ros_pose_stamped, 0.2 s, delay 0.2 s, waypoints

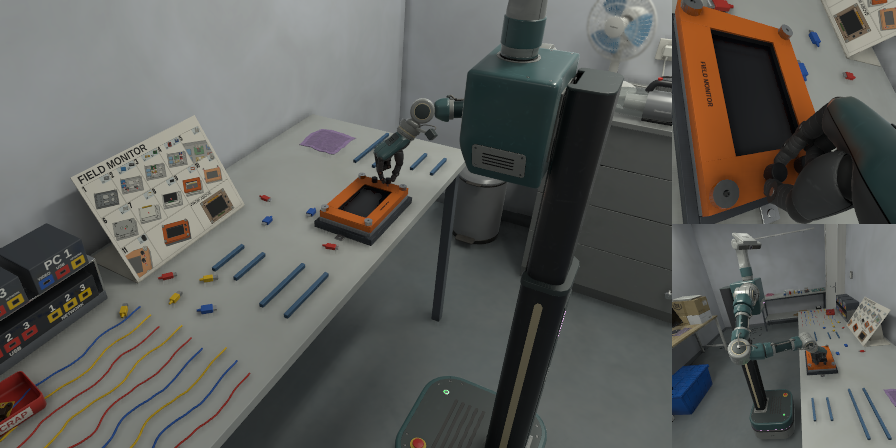R 428 -251 878, 0 0 -100, 66 76 0, 5, tips 16 33 124, 16 60 125, 7 45 63, -10 43 56, -22 42 50. Base. Camera -196 1072 1715, 43 -70 -57, -86 -51 -2
pose: {position: {x: 0.4284, y: -0.2511, z: 0.8779}, orientation: {x: 0.350, y: 0.937, z: 0.000, w: 0.002}}
gripper: {position: 0.0047}
thumb: {thumb_x: 0.0155, thumb_y: 0.0326, thumb_z: 0.1241}
index: {index_x: 0.0162, index_y: 0.0598, index_z: 0.1252}
middle: {middle_x: 0.0069, middle_y: 0.0447, middle_z: 0.0628}
ring: {ring_x: -0.0096, ring_y: 0.0429, ring_z: 0.0558}
little: {little_x: -0.0218, little_y: 0.0415, little_z: 0.0505}
base: {forward: 0.0000, left: 0.0000, turn_left: 0.000}

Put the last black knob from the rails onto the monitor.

pose: {position: {x: 0.4272, y: -0.2506, z: 0.8735}, orientation: {x: 0.347, y: 0.938, z: 0.001, w: 0.002}}
gripper: {position: 0.0068}
thumb: {thumb_x: 0.0153, thumb_y: 0.0306, thumb_z: 0.1243}
index: {index_x: 0.0161, index_y: 0.0617, index_z: 0.1251}
middle: {middle_x: 0.0069, middle_y: 0.0447, middle_z: 0.0627}
ring: {ring_x: -0.0097, ring_y: 0.0431, ring_z: 0.0558}
little: {little_x: -0.0212, little_y: 0.0406, little_z: 0.0511}
base: {forward: 0.0000, left: 0.0001, turn_left: 0.001}
